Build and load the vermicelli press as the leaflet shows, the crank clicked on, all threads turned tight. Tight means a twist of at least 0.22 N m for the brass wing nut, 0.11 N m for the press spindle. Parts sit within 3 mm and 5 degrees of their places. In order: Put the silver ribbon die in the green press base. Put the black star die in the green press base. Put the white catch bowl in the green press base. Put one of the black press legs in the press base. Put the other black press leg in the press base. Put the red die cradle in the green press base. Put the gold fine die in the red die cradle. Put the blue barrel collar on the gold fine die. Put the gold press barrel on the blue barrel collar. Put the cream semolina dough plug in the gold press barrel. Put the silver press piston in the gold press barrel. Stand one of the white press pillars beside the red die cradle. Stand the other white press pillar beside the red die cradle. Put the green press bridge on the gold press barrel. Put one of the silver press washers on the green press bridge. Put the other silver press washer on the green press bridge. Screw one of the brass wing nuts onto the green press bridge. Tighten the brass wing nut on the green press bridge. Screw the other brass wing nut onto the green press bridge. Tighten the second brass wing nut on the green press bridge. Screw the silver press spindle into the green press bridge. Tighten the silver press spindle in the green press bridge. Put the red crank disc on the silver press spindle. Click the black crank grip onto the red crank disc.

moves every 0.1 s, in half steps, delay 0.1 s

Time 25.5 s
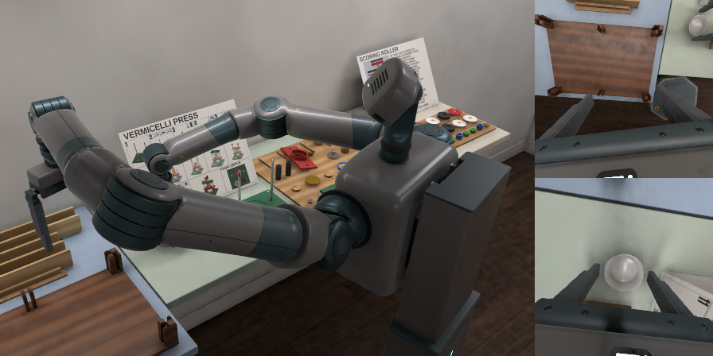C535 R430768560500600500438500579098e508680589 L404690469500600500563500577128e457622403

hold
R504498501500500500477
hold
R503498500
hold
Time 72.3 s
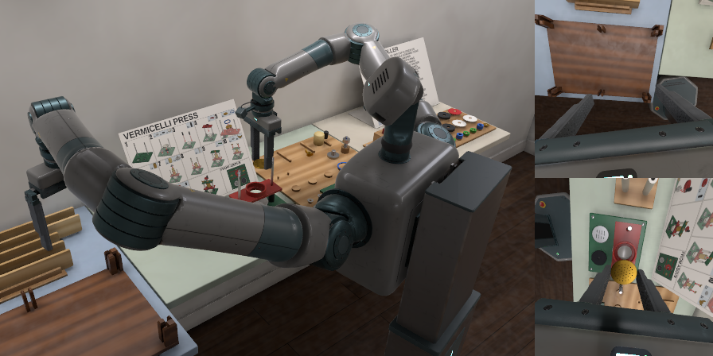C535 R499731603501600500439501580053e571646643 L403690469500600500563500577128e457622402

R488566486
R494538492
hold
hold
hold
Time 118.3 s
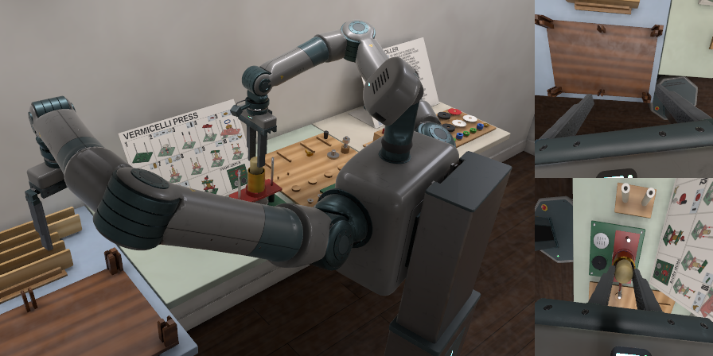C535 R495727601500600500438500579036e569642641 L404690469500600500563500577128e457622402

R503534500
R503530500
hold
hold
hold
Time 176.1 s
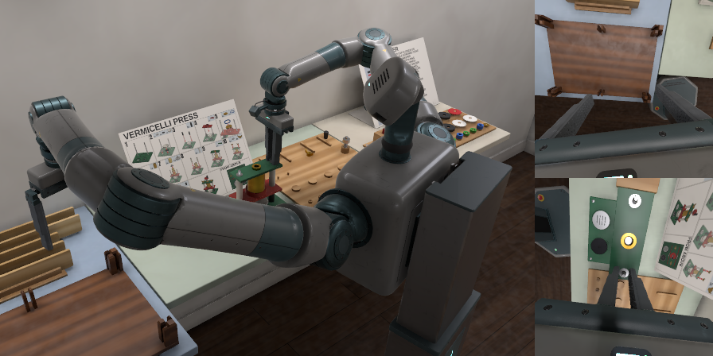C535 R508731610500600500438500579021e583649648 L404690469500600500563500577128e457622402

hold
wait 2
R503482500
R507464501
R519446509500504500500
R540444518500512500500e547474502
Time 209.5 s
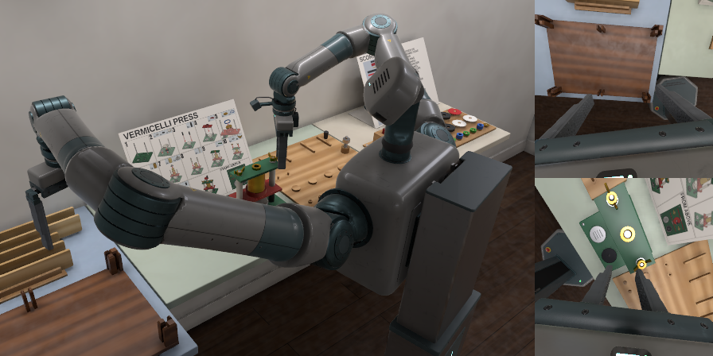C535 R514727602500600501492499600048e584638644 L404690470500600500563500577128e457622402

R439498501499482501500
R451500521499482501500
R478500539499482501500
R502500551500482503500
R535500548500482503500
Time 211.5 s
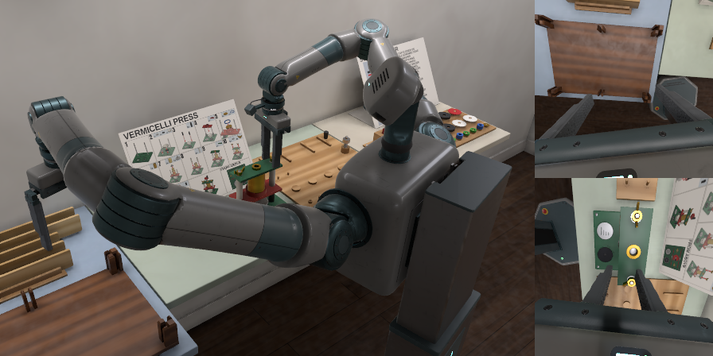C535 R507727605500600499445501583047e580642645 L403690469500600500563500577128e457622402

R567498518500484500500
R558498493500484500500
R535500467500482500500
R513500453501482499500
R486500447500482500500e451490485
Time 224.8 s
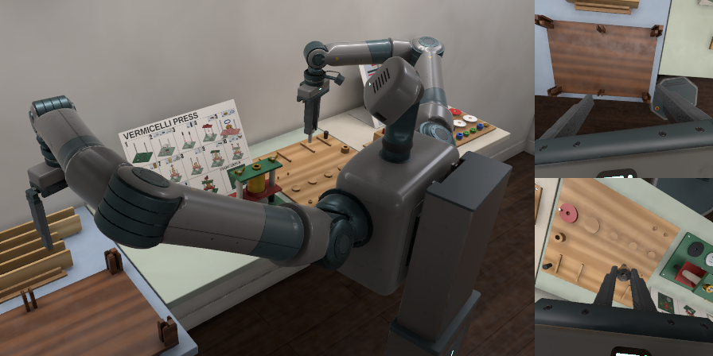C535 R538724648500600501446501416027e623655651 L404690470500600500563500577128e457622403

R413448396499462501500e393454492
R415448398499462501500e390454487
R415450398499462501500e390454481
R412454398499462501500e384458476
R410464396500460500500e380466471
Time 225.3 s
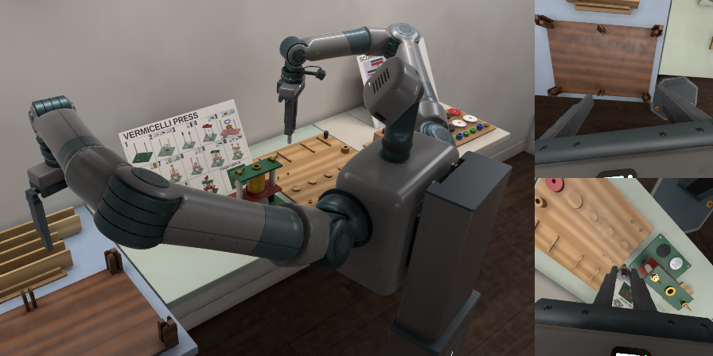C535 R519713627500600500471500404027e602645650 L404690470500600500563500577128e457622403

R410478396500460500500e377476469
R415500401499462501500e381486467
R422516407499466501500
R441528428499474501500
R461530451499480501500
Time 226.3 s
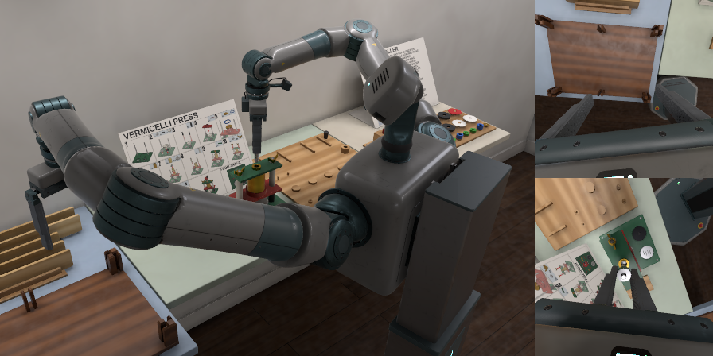C535 R495714600500600500507500400027e570641641 L404690469500600500563500577128e457622402

hold
hold
R506498503
hold
R506498503
hold
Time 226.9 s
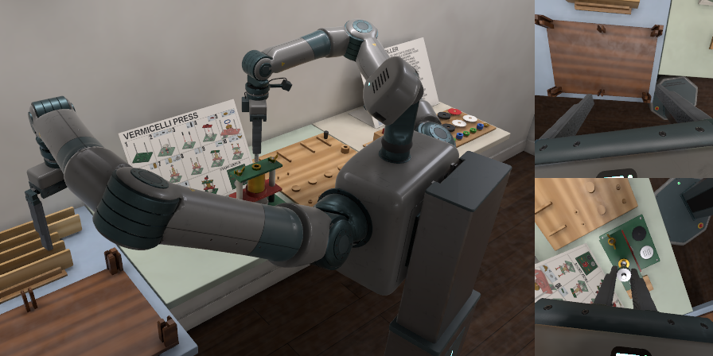C535 R495715600500600500507500400027e570641641 L404690469500600500563500577128e457622402

hold
hold
R503504500
R504510501
R504516501
R504518501
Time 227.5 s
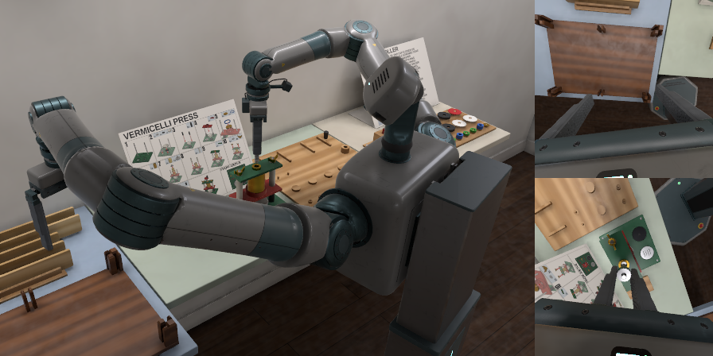C535 R496716600500600500507500400027e570642642 L404690469500600500563500577128e457622402

R503516500
R503514500
hold
R501504501
hold
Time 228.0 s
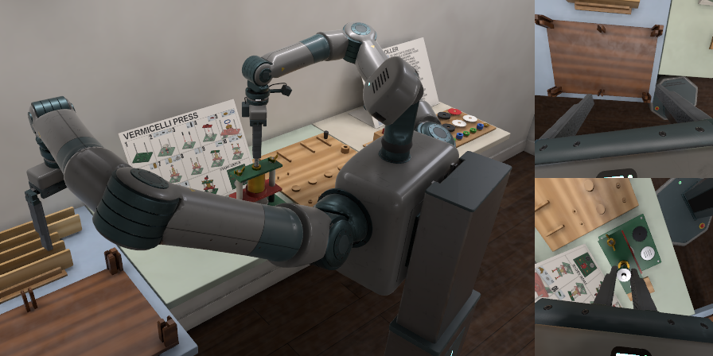C535 R496718600500600500507500400027e570644642 L404690469500600500563500577128e457622402

hold
R504502501500544500500e498486493
R504502501500590500500
R504502501500624500500
R506502500500638500500e498472487
R506502500500640500500
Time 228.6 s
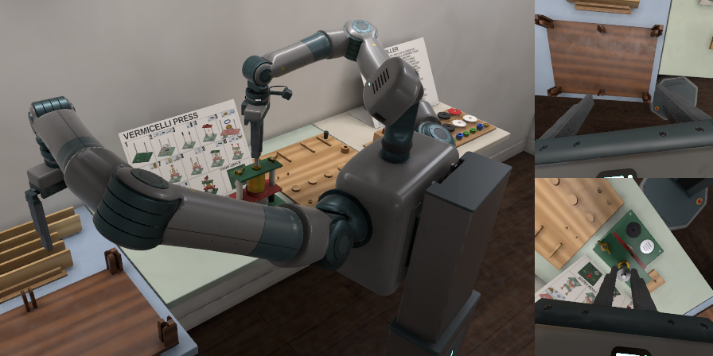C535 R496719600500600500470500405027e570641641 L404690469500600500563500577128e457622402

R506502500500642500500e498462482
R504502498500642500500
R504502498500642500500
R504502498500642500500e495464479
R504502498500642500500
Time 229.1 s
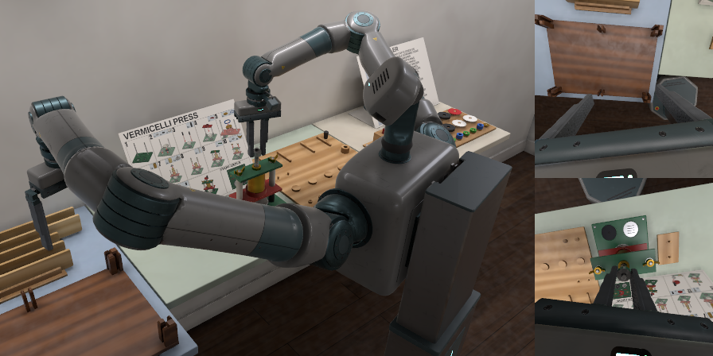C535 R496719600500600500404500474027e571634638 L404690469500600500563500577128e457622402

R504502498500642500500e492460473
R503502497499642499500
R503502497499642499500e490458469
R503502497499642499500
R503502497500642500500
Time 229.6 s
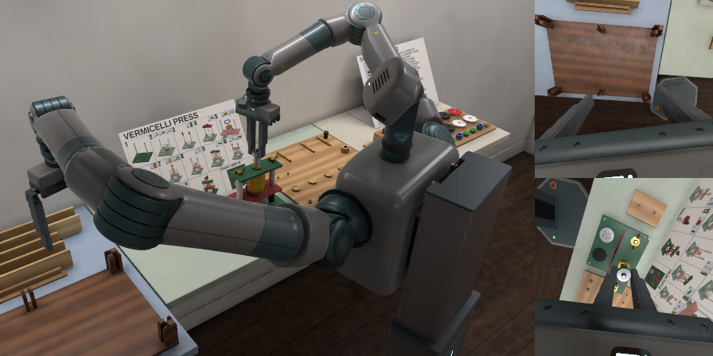C535 R496719600500600500426500567027e570625633 L404690469500600500563500577128e457622402

R501502499500642500500e487456464
R501502499499642499500
R501502499499642499500e484452455
R501500499499642499500
R501500499500642500500
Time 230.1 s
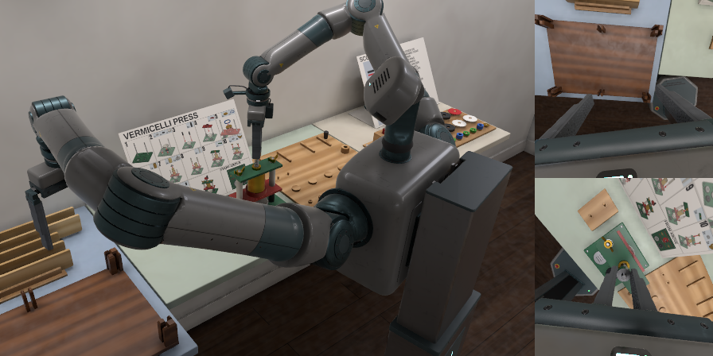C535 R496719600500600500517500599027e569616626 L404690469500600500563500577128e457622402

R500500500500642500500
R500500500500642500500e477452436
R500500500500642500500
R501500501500642500500
R501500501500642500500e479470449
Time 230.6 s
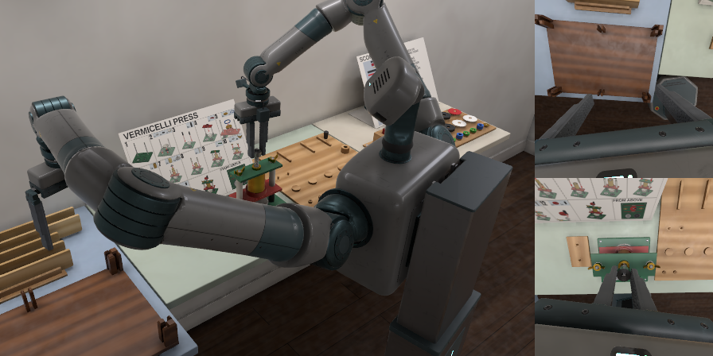C535 R496719600500600500592500539027e566605614 L404690469500600500563500577128e457622403

R501500501501640499500e484484470
R501500501501640499500e488496489
R501500501501634499500e491502498
R501500501500598500500
hold
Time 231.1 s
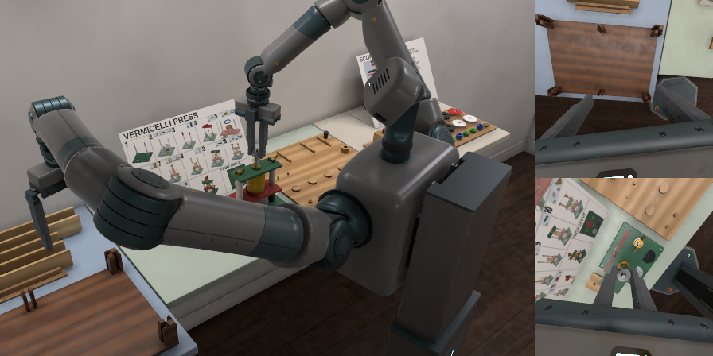C535 R496719600500600500583500444027e564601608 L404690469500600500563500577128e457622403

hold
hold
hold
hold
R501500501500500500511
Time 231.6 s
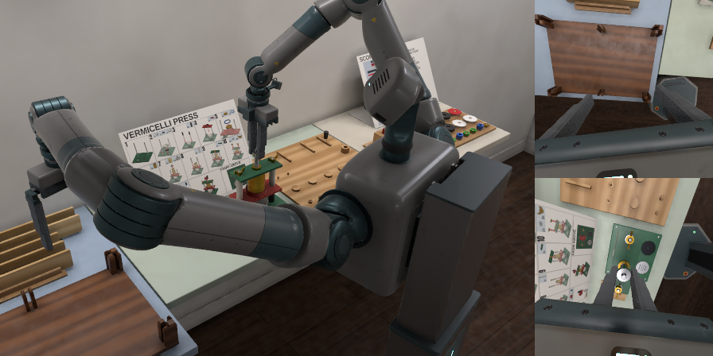C535 R496719600500600500567500426027e564601607 L404690469500600500563500577128e457622403

hold
hold
hold
R504498498500474500500e506526538
R506498497500432500500e521568592
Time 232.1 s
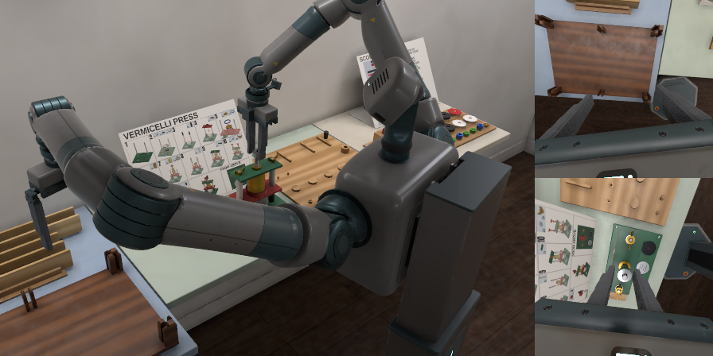C535 R495720601500600500567500426038e564601607 L404690469500600500563500577128e457622403

R506500500500392500500e532612634
R503498506500370500500e527618625
R500498508499362501500
R502496504499358501500
R503498500499358501500
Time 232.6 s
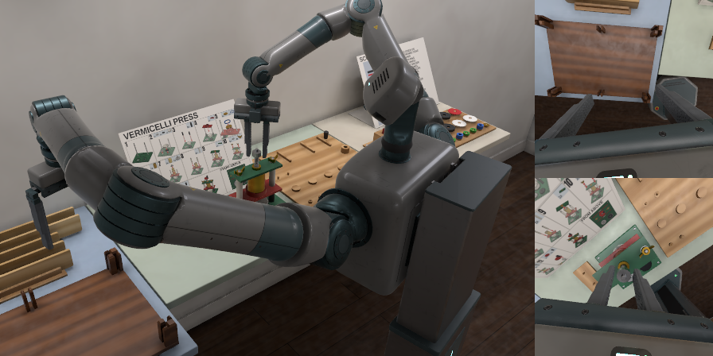C535 R496720601500600500600500495038e569618627 L404690470500600500563500577128e457622403

R504498498501358501500e502550534
R503500500501358501500
R503500500500358500500e497542524
R501500501499356501500
R503498500499356501500
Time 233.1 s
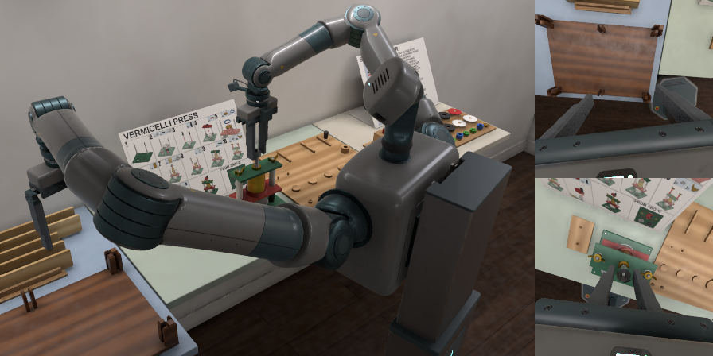C535 R496720600500600500557499582038e570628635 L404690469500600500563500577128e457622402

R503498500499356501500e498540520
R504498498500358500500
R503498500500358500500
R503500500500358500500e495538514
R503500503500358500500
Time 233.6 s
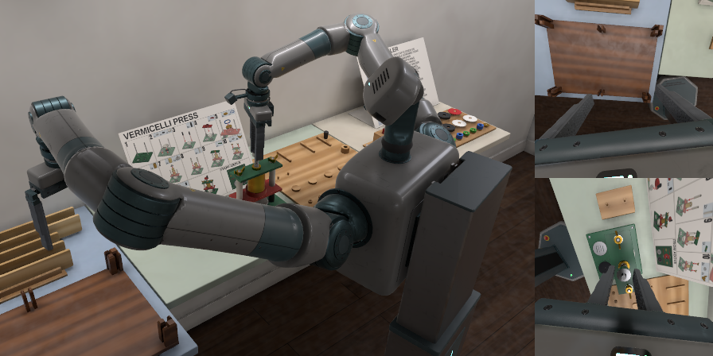C535 R496719600500600500460500591038e570636639 L404690469500600500563500577128e457622402

R504500501500356500500
R503498500500356500500e495534512
R503498500500356500500
R503498500500358500500
R503498500500358500500e495530509
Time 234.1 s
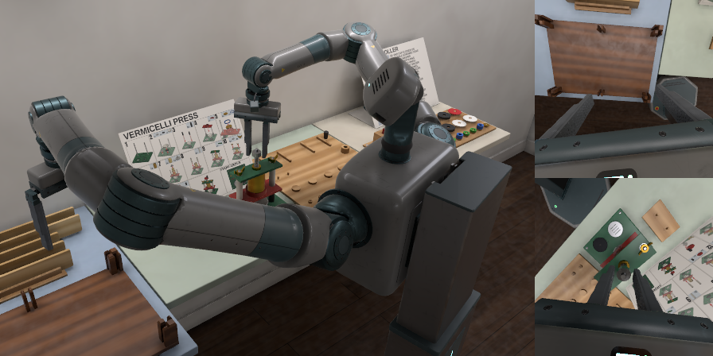C535 R495719600500600500401500513038e570643642 L404690469500600500563500577128e457622402

R503500500500358500500
R504500501500358500500
R503498500500356500500e493530507
R504498501500356500500
R503498500500356500500e493524505
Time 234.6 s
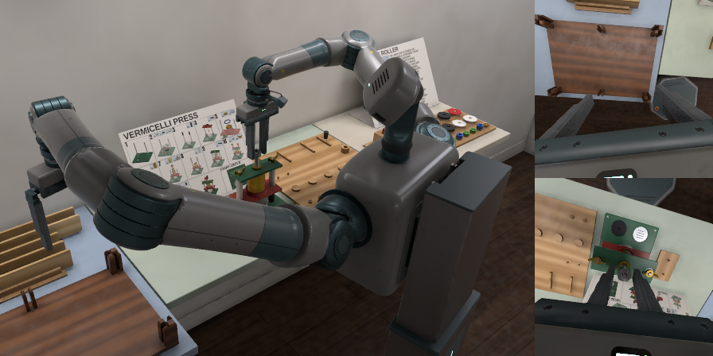C535 R496719601500600500436500423038e569650644 L404690469500600500563500577128e457622402

R503500500500358500500
R503500500500382500500
R503500500500424500500
hold
hold
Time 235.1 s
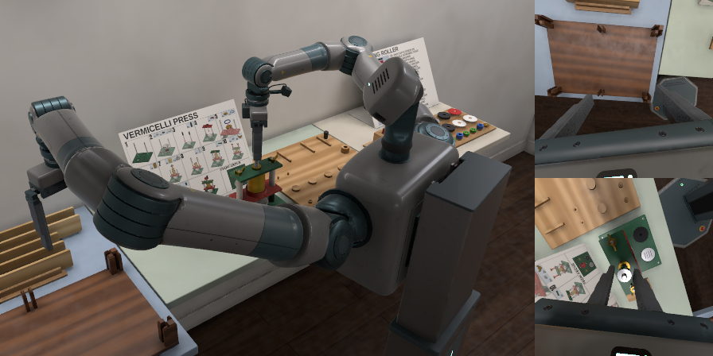C535 R496720601500600500512500401038e568655645 L404690469500600500563500577128e457622402

R503498500500498500477
hold
hold
hold
R503498503500526500500e500490497
R503498503500570500500
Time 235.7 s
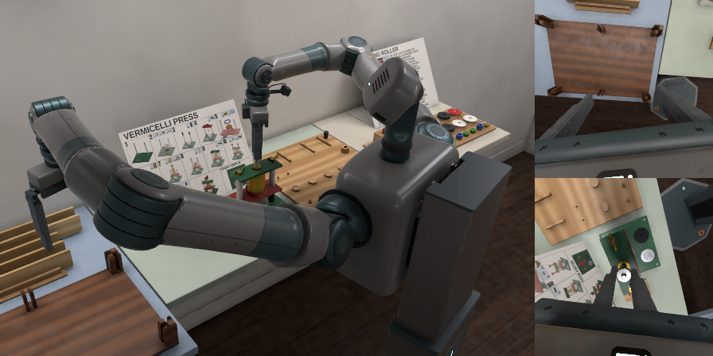C535 R496720600500600500515500401027e568655645 L404690469500600500563500577128e457622402

R503498503500612500500
R503498503500636500500e501474493
R503498503500644500500
R503498503500646500500
R503498503500648500500e500472492
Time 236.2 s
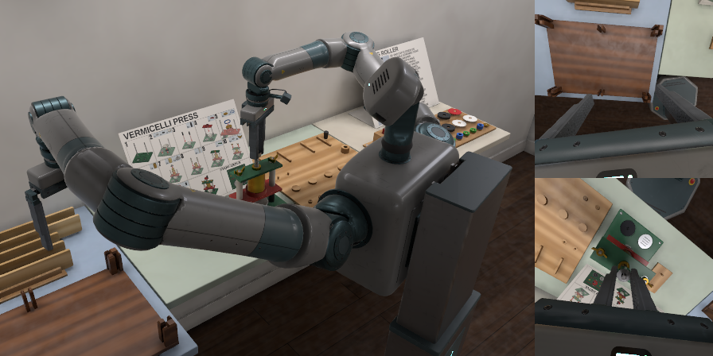C535 R496720600500600500448500415027e569651644 L404690469500600500563500577128e457622402

R503498503501648499500
R503498503501650499500
R503498503500650500500e499470489
R503498503500650500500
R503498503500648500500
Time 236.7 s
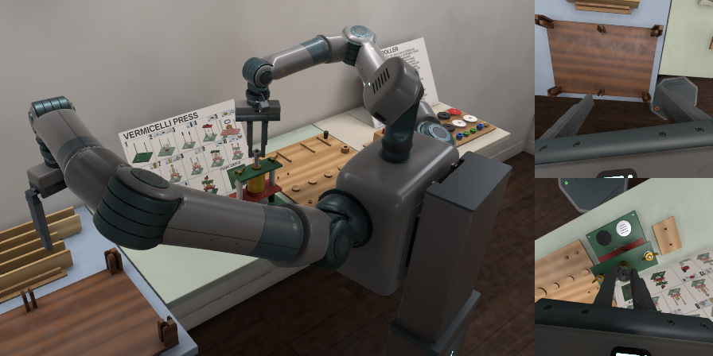C535 R496720600500600500400500502027e570645643 L404690469500600500563500577128e457622402

R503498503501648499500e499466486
R504498501500648500500
R504498501500648500500e498460482
R504498501500650500500
R504498501499650499500
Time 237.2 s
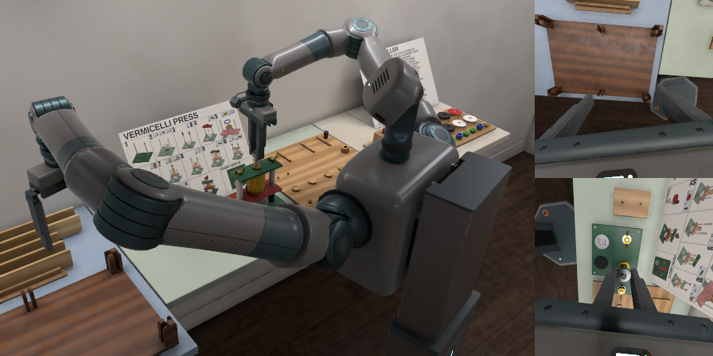C535 R495720600500600500451500587027e570638640 L404690469500600500563500577128e457622403

R504498501499648499500e496462480
R504498501499646499500
R504498501500646500500
R504498501500648500500
R504498501500648500500e496456472
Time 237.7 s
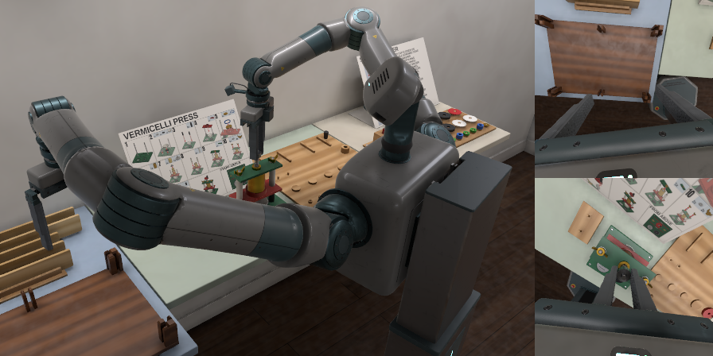C535 R495720600500600500551500586027e570630636 L404690469500600500563500577128e457622402

R504498501500648500500
R504498501500646500500
R504498501500646500500e488454462
R503500500499646499500
R503500500499646499500
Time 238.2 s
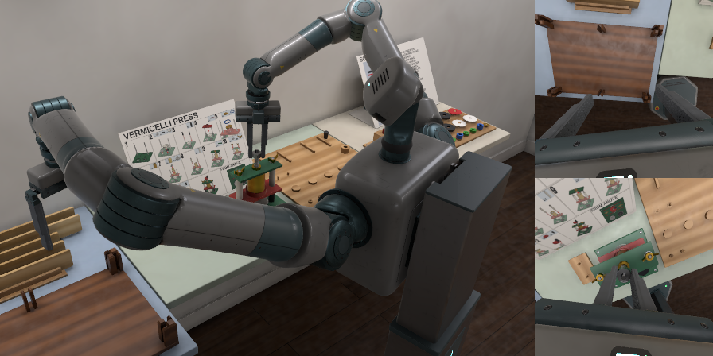C535 R496720600500600500600500499027e570621630 L404690469500600500563500577128e457622402

R503500500500648500500
R503498500501622499500
R504498501501578499500
hold
hold
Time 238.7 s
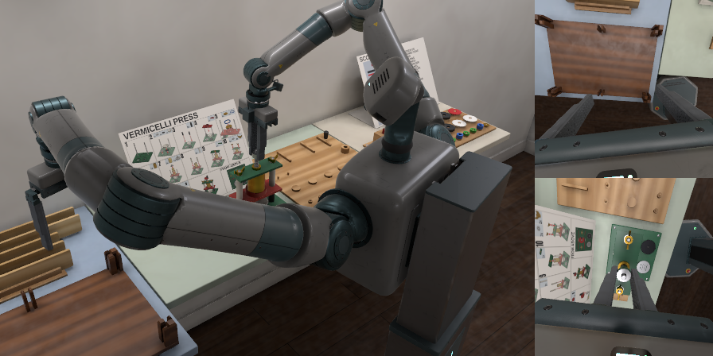C535 R496720600500600500560500420027e568612622 L404690469500600500563500577128e457622403

hold
hold
R503498500500500500511
hold
hold
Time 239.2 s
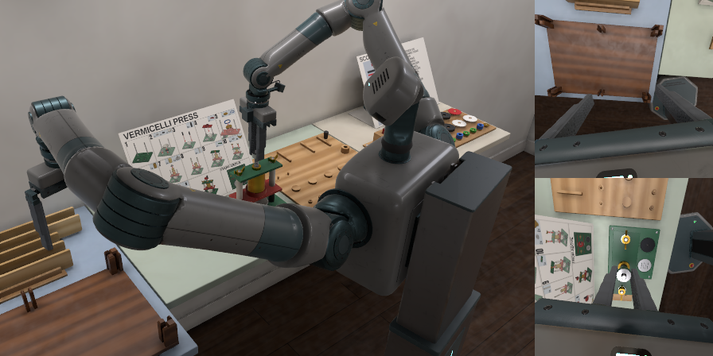C535 R496720600500600500556500417038e568611622 L404690469500600500563500577128e457622402

hold
R503498500500492500500
R503498500500454500500e498516514
R504498501500410500500
R503500500500376500500
R503500503500360500500
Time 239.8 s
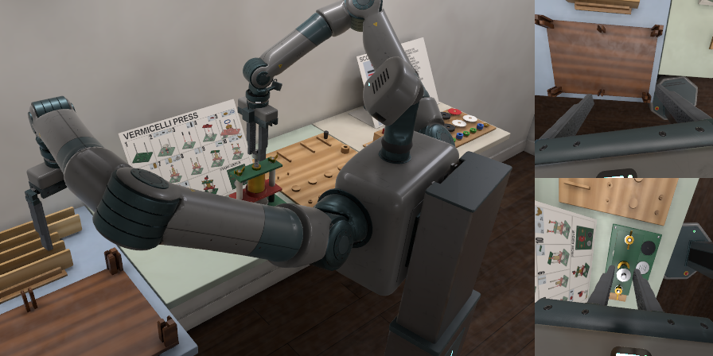C535 R496720600500600500572500430038e568613623 L404690469500600500563500577128e457622402

R501500501500354500500
R501498501500354500500e503552538
R503498500499354501500
R503498500499354501500
R504500501499354501500e501546528
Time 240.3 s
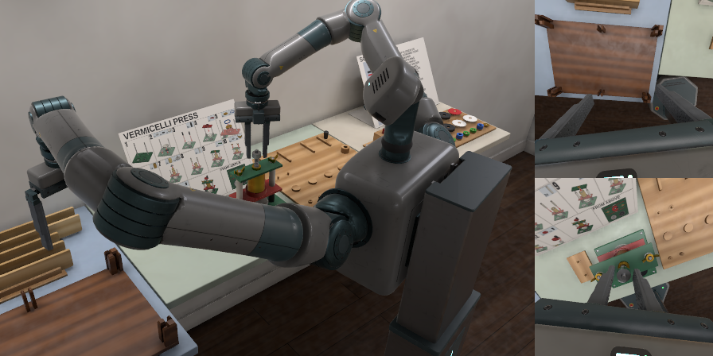C535 R495720600500600500597500524038e569624632 L404690469500600500563500577128e457622402

R504500501500354500500
R504500501500354500500
R503498500500352500500
R503498500499352501500e498542520
R503498500499354501500
